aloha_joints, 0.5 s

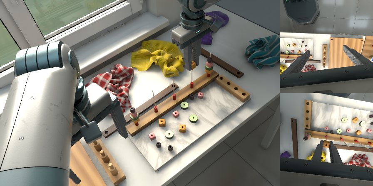R joints 107 28 -95 97 -75 91 -101, 603 -109 161, 0 0 -100, 18 98 0, 23. L joints -22 136 35 105 132 -83 36, 507 349 301, 0 0 -100, 0 100 0, 128. Torso joints 575. Camera 219 409 780, 54 -38 -76, -70 -69 -15
[-0.378, 2.375, 0.604, 1.834, 2.300, -1.454, 0.620, 1.00, 1.875, 0.487, -1.660, 1.695, -1.302, 1.591, -1.760, 0.18, 0.575]

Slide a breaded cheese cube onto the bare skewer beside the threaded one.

[-0.377, 2.375, 0.604, 1.835, 2.300, -1.455, 0.621, 1.00, 1.775, 0.498, -1.717, 1.747, -1.407, 1.492, -1.729, 0.16, 0.575]
